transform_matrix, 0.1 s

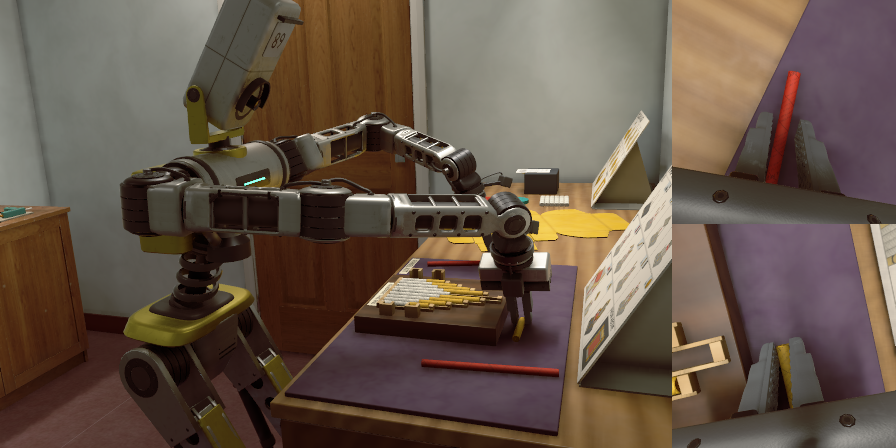R 602 53 26, 5 34 -94, 100 2 7, 12. L 482 387 46, 33 10 -94, 29 -96 0, 21. Base. Camera 774 -1024 457, -42 88 -23, 90 42 -6
right matrix: -0.043 0.998 0.054 0.602 0.939 0.022 0.343 0.053 0.341 0.065 -0.938 0.026; gripper: 0.012
left matrix: 0.899 0.291 0.326 0.482 0.275 -0.957 0.096 0.387 0.340 0.004 -0.940 0.046; gripper: 0.021
base: 0.000 0.000 0.000

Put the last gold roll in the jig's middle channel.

right matrix: -0.043 0.998 0.054 0.602 0.939 0.022 0.343 0.053 0.341 0.065 -0.938 0.035; gripper: 0.010
